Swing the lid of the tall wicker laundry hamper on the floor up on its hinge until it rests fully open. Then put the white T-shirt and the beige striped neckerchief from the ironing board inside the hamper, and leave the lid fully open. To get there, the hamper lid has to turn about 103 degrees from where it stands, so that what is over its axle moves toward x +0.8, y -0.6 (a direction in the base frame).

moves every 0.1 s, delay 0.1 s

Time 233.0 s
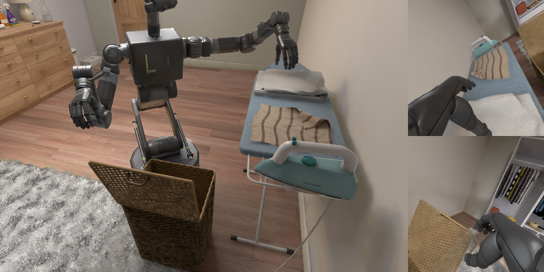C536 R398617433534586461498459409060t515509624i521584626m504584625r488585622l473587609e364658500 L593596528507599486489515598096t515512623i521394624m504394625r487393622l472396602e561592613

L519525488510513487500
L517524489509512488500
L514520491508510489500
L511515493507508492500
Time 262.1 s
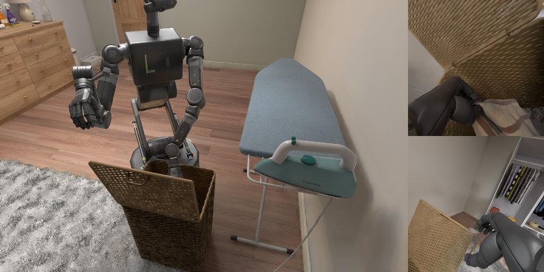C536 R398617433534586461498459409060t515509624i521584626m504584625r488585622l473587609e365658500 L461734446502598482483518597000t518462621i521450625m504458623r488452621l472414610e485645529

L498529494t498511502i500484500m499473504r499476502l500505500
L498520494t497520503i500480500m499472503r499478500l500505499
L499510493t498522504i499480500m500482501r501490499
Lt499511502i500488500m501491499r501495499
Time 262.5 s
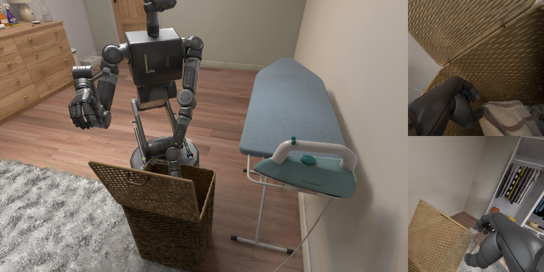C536 R398617433534586461498459409060t515509624i521584626m504584625r488585622l473587609e365658500 L460739446502598483484517597028t515475623i521433626m503431626r487430623l472420609e474648532

L499501493t500498500i500499500m500501499r501500499l500507500
L499488496t500501500i500498500m500497500r500495499l500501500e557493493
L500471498499500499500t500503500i500497500m500496500r500494500l500498500e574491496
L501454500497500499500t500505500i500495500m500494500r500494500l500495500e577487500
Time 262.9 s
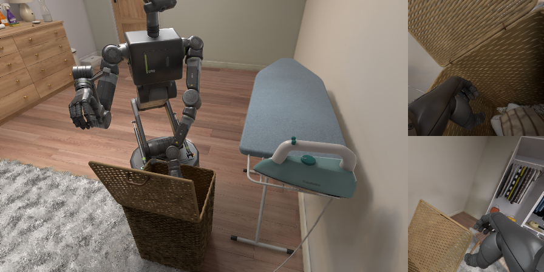C536 R398617433534586461498459409060t515509624i521584626m504584625r488585622l473587609e365658500 L460733447503598482484518597041t515481625i521425625m504425625r487425622l472422609e488646531

L501445501497500500500
L501442502497501500500t500504500i500496500m500496500r500496500l501496500
L500443503497501499500t500504500i500496500m500496500r500496500l501496500e548475500
L500444503498500499500t500505500i500495500m500496500r500495500l500496500e542474499
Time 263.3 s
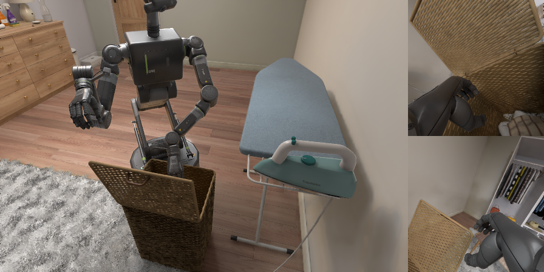C536 R398617433534586461498459409060t515509624i521584626m504584625r488585622l473587609e365658500 L461709448503597477484523596051t515486624i521420625m504420625r488419622l473417609e507638530

L500444503498500500500m500497500l500497500e537473499
L500444503498500500500t500505500i500496500m500496500r500496500l500496500e534473500
L500444502497500499500t500504500i500496500m500496500r500497500l500496500e530472501
L499445502497500499500t500505500i500496500m500496500r500496500l501499500e527473501
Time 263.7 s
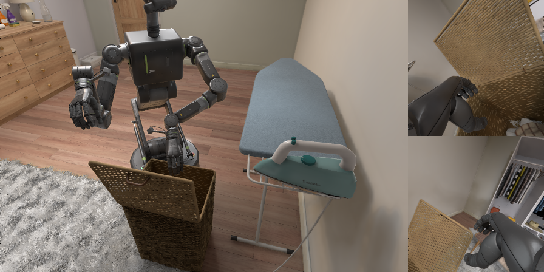C536 R398617433534586461498459409060t515509624i521584626m504584625r488585622l473587609e365658500 L462685450504596473484528595062t515491624i521415625m504415625r487414622l472411609e517628528

L500452502t500504500i500496500m500496500r500496500l500498499e524475502
L500462501499500500500l500497499e520479503
L500476500499500500500
L499491499
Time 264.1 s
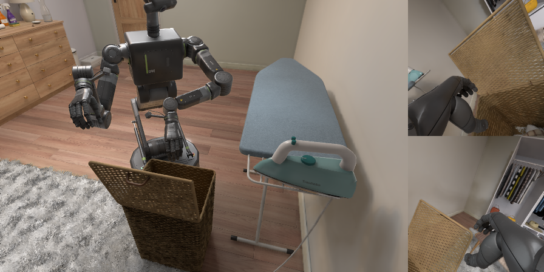C536 R398617433534585461498459409060t515509624i521584626m504584625r488585622l473587609e365658500 L462668451504595470484531594069t515495625i521411625m504411625r487411622l472408608e521620527

hold
hold
hold
hold
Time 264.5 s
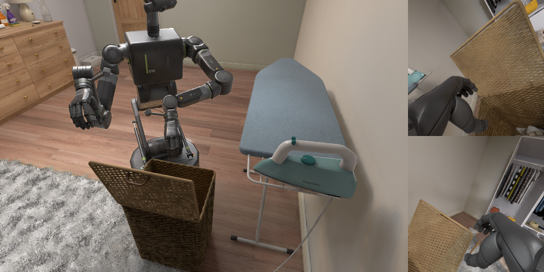C536 R398617433534586461498459409060t515509624i521584626m504584625r488585622l473587609e365658500 L462668451504595470484531594069t515495625i521411625m504411625r487411622l472408608e521620527

hold
hold
L500503498
hold
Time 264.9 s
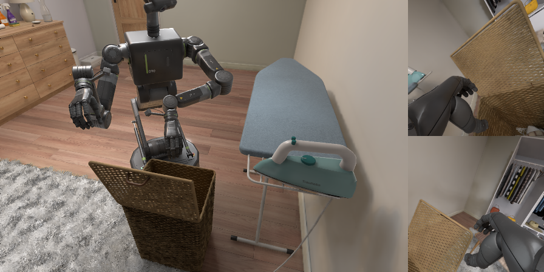C536 R398617433534586461498459409060t515509624i521584626m504584625r488585622l473587609e365658500 L462668451504595470484531594069t515495625i521411625m504411625r487411622l472408608e521620527

L500503498
hold
hold
hold
L499502498
done
